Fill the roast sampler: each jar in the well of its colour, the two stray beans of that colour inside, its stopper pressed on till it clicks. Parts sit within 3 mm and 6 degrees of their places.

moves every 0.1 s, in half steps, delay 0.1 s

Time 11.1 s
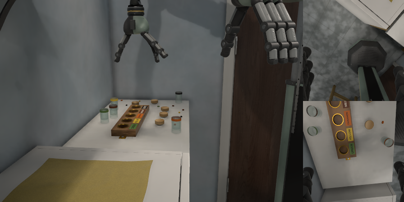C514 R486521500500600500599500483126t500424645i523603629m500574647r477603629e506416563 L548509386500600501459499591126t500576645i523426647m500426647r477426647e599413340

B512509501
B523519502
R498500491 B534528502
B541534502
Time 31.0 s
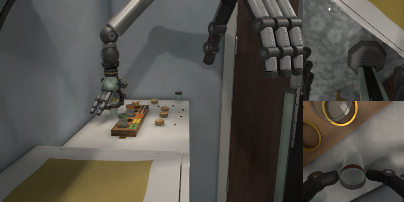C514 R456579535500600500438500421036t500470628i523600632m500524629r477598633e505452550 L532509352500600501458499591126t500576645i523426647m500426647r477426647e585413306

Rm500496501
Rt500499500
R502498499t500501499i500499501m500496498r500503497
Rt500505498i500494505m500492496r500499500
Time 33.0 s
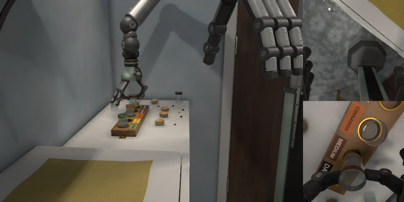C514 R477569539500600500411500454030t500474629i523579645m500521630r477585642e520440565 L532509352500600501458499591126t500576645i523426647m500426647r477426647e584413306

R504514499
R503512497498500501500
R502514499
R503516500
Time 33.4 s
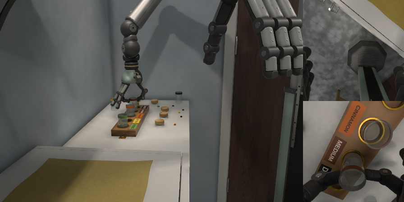C514 R477573539500600499411500454030t500474629i523579645m500521630r477585642e519442564 L532509352500600501458499591126t500576645i523426647m500426647r477426647e584413306

R502516499e484508488
R502514499e484508488
R500506500
R504502499
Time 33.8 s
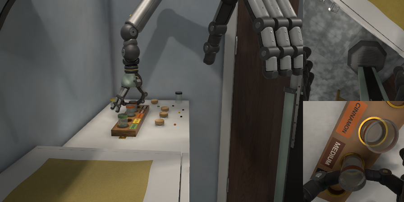C514 R477577539500600499411500454030t500474628i523579645m500521630r477585642e516444562 L532509352500600501458499591126t500576645i523426647m500426647r477426647e585413306

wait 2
R503498500t500506498i500499500m500490496
Rt500502500m500496499r500501499
R504498499t500499500i500501500m500500501r500501500
Ri500501500m500501500r500501500
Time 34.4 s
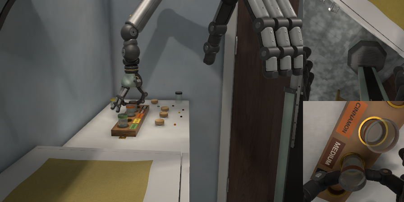C514 R477577539500600499411499454031t500473629i523578645m500523631r477584643e517444562 L532509352500600501458499591126t500576645i523426647m500426647r477426647e584413306

R503498500t500499500
R503494500t500499500
R503480500t500497500i500503499m500503500r500503498
R502462499500498500500t500492501i500510495m500508499r500507495
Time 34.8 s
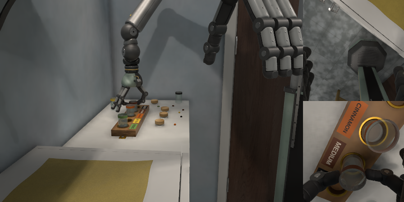C514 R477576539500600499411500454034t500472629i523579645m500524631r477584643e517444562 L532509352500600501458499591126t500576645i523426647m500426647r477426647e584413306

R500438500500486500500i500515490r500512492
R500422503500474500500t500496500i500514491m500505500r500510493
R495414507500468500500t500500499i500512491r500514489
R491414514502466499500i500509493r500509492
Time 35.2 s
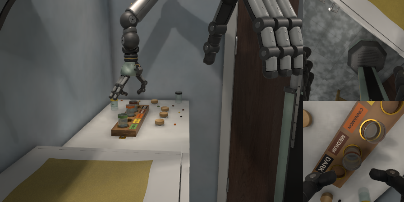C514 R477562540500600499418499443047t500466629i523595636m500531630r477592638e521438566 L532509352500600501458499591126t500576645i523426647m500426647r477426647e585413306

R483418520502466499500t500501500i500506495
R476424527500466500500r500507494
R466428537500466500500r500507494
R462438544500466500500
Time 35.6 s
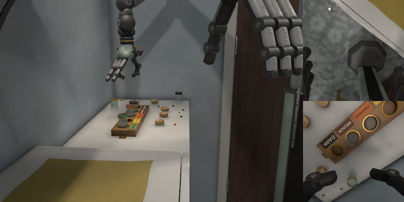C514 R472545545500600499436499423047t500467629i523602630m500531631r477599633e528432570 L532509352500600501458499591126t500576645i523426647m500426647r477426647e584413306

R454450551500464500500r500503498
R450464555502466499500
R447474557501466502500
R449482558501466502500
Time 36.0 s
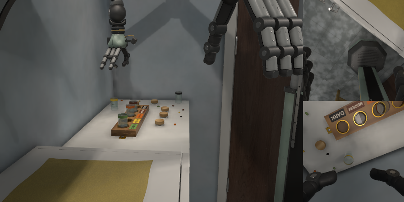C514 R461535556500600499458500409047t500467629i523602629m500531631r477602630e527431570 L532509352500600501458499591126t500576645i523426647m500426647r477426647e584413306

R460488548501472502500
R472494532501482502500
R488496516501492502500
hold
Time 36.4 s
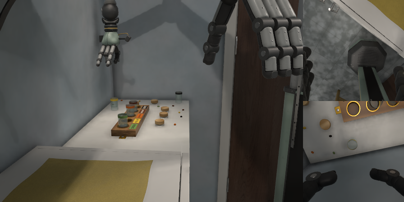C514 R453534566500600500474499403047t500467629i523602629m500531631r477602629e522433567 L532509352500600501458499591126t500576645i523426647m500426647r477426647e585413306

hold
R504498499502500499500
hold
R502498499
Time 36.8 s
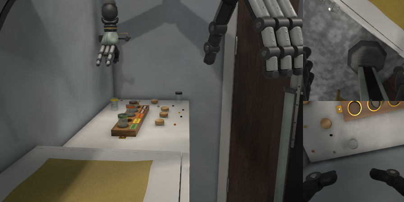C514 R453534566500600500475500403047t500467629i523602629m500531631r477602629e521433566 L532509352500600501458499591126t500576645i523426647m500426647r477426647e585413306

hold
R503504500e497506497 L504506499e496508501
R504516499e499518498 L504518499e496520501
R503530497e497532497 L502532499e497532503
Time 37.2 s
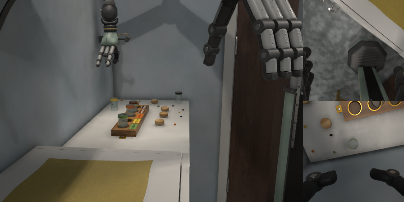C514 R453535566500600500475500403046t500467629i523602629m500531631r477602629e521434566 L532510352500600501458500591126t500576645i523426647m500426647r477426647e585413306

R502540499e496542498 L502542499e497542503
R500546500e496548498 L502548499e497548500
R503550500e497548497 L503552500e497550500
R504548499e497548497 L504550499e497548500
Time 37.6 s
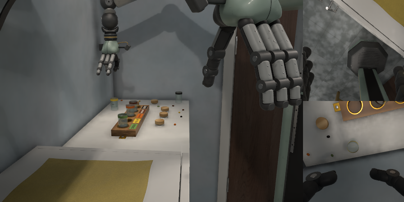C514 R452545566500600500475500403046t500467629i523602629m500531631r477602629e520442566 L532520352500600501458499591126t500576645i523426647m500426647r477426647e584422306

R503544497e497546497 L504546499e497546500
R504540499e497544497 L503540500e497542500
R502536499e497542497 L503538500e496540501
R502534499e499538498 L502534499e498538501
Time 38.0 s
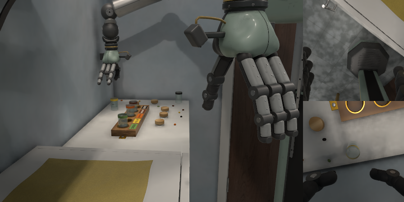C514 R452555566500600500475500403046t500467629i523602629m500531631r477602629e520452566 L532530352500600501458499591126t500576645i523426647m500426647r477426647e584432306

R502538499e499542498 L502538499e498542501
R502540499e499546498 L502542499e498544501
R506542500e499546498 L504544499e497546500
R502538499e499544498 L504542499e497542500
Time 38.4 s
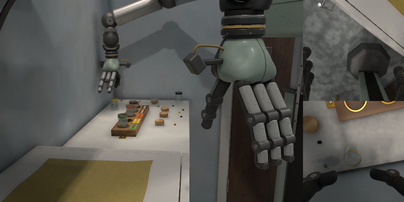C514 R453564566500600500475500403046t500467629i523602629m500531631r477602629e520461566 L532540352500600501458499591126t500576645i523426647m500426647r477426647e584441306

R503534500e499540498 L503538500e498538501
R503528500e500540500 L503530500e498536501
R502514499e500528500 L502516499e500524500
hold
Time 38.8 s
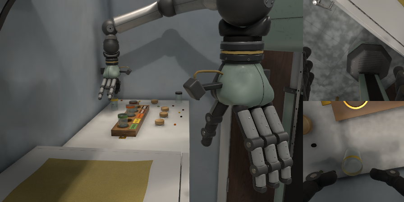C514 R452571566500600500475500403046t500467629i523602629m500531631r477602629e520470566 L532547352500600501458499591126t500576645i523426647m500426647r477426647e584450306

hold
L504500499
hold
hold
R502512499t500502500m500498500
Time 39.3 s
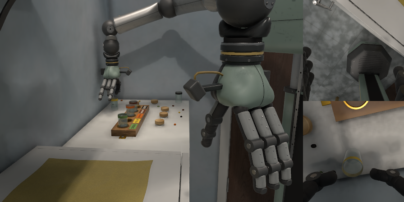C514 R453571566500600500475500403046t500467629i523602629m500531631r477602629e521471566 L532547352500600501458499591126t500576645i523426647m500426647r477426647e585451306

R501524502t500500501m500497499r500499501
R501528502t500505499i500498502m500491498r500496503
R503530500t500504500i500500499m500499500r500501500
R502522499t500506500m500498501
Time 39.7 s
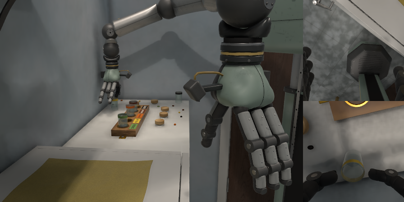C514 R452576566500600500475500403042t500468629i523602630m500528630r477601630e519472565 L532547352500600501458499591126t500576645i523426647m500426647r477426647e585451306

R502512499t500505500m500496501
R502504499
Rt500503500m500495500
Rt500500499m500498499r500499501
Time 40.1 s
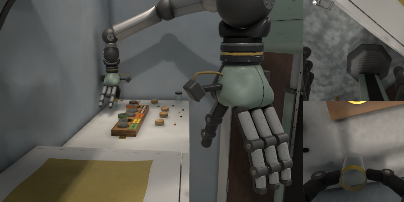C514 R452580566500600500475500403032t500474629i523598633m500523631r477603629e518474564 L532547352500600501458499591126t500576645i523426647m500426647r477426647e585451306

Rt500502498i500502498m500493497r500496504
Rt500505497i500498501m500489495r500494505
Rt500507497i500496503m500489495r500494505
Rt500508497i500495503m500488495r500494505
R503498497i500497502r500494505
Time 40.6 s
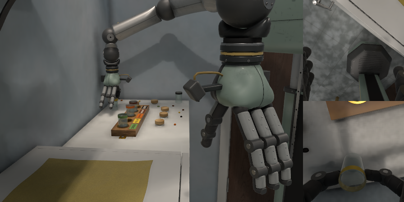C514 R452580566500600500475500403030t500474628i523592638m500522630r477597634e518474564 L532547352500600501458499591126t500576645i523426647m500426647r477426647e585451306

R503488497t500508498i500499501r500493505
R503468497498504501500
R507444486498514501500
R515424468500524500500i500501499r500496502
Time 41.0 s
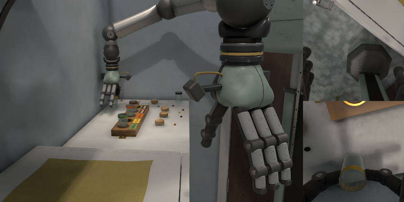C514 R452575566500600499472499404029t500475628i523589640m500522630r477590639e519473565 L532547352500600501458499591126t500576645i523426647m500426647r477426647e585451306

R522422443500530500500r500495503
R529436421500532500500
R535454406500534500500i500502499r500495502
R537470399502534499500
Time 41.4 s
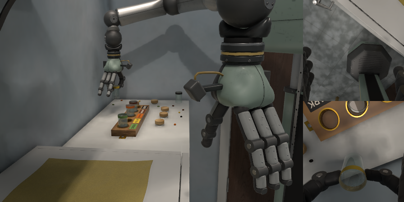C514 R457561552499600500452499412029t500475629i523586642m500522630r477585642e525468569 L532547352500600501458499591126t500576645i523426647m500426647r477426647e585451306

R537480396500534500500
R537488393499534498500r500496502
R538496395499534498500
R538504395499534498500
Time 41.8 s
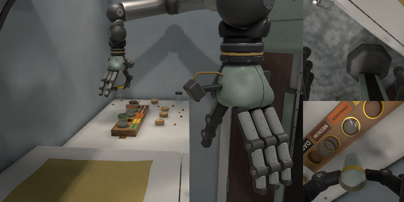C514 R466558527500600500429500430029t500475629i523588641m500522630r477579644e523468568 L532547352500600501458499591126t500576645i523426647m500426647r477426647e584451306

R537518399500534500500
R534536409500534500500
R526546432500528500500e462514475
R514546464497522500500e474510480
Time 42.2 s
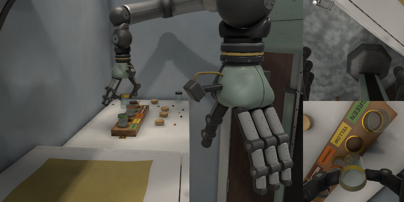C514 R473565508500600501414500448029t500475629i523588641m500522630r477578645e515472562 L532547352500600501458499591126t500576645i523426647m500426647r477426647e584451306

R505532485498514501500e489510491
R506516498
hold
hold
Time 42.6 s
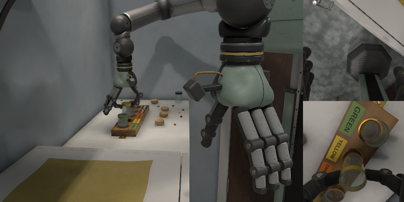C514 R473570506500600500411500454029t500475629i523588641m500522630r477578645e514473561 L532547352500600501458499591126t500576645i523426647m500426647r477426647e585451306

hold
hold
R501504502499500498500
R501512504497500497500
R503514503
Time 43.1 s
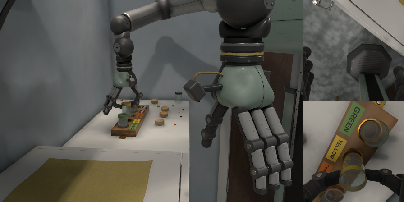C514 R473570506500600500411500454029t500475629i523588641m500522630r477578645e514474561 L532547352500600501458499591126t500576645i523426647m500426647r477426647e585451306

R503514500
R502514499
R502516499
R503516500
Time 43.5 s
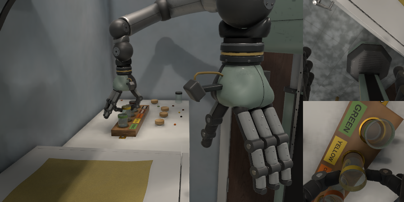C514 R473574506501600499411501454029t500475629i523588641m500522630r477578645e514474561 L532547352500600501458499591126t500576645i523426647m500426647r477426647e585451306

R503516500
R503508500
hold
hold
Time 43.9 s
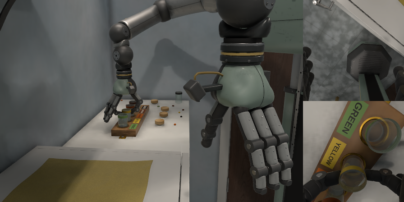C514 R473577506501600499411501454029t500475628i523588641m500522630r477578645e513475560 L532547352500600501458499591126t500576645i523426647m500426647r477426647e585451306

Rt500506498m500491496
R503496500t500502499m500497499
Rt500499500m500500501
Rm500501500
R502498499t500499500
R502494499t500499500
R502478499t500497500m500502500
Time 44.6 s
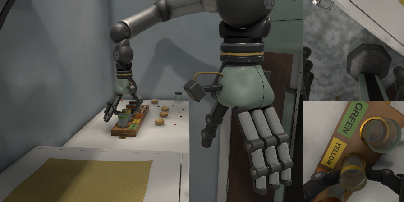C514 R473577506501600499411500454033t500473629i523588641m500524631r477578645e513475560 L532547352500600501458499591126t500576645i523426647m500426647r477426647e584451306

R504460505t500493500i500505497m500507500r500508496
R517458522t500493500i500509493m500507500r500514492
R534464545t500496500i500509493r500516490
R551476570i500508494m500502500r500513491
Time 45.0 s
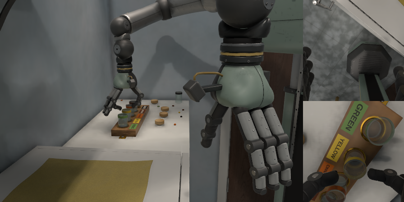C514 R474570508501600499411500454043t500468628i523592638m500529631r477585642e516473563 L532547352500600501458499591126t500576645i523426647m500426647r477426647e584451306

R561488588i500507494r500510492
R565496592r500507494
R563498591t500501501i500503497r500505496
R563500594r500504498e594466532
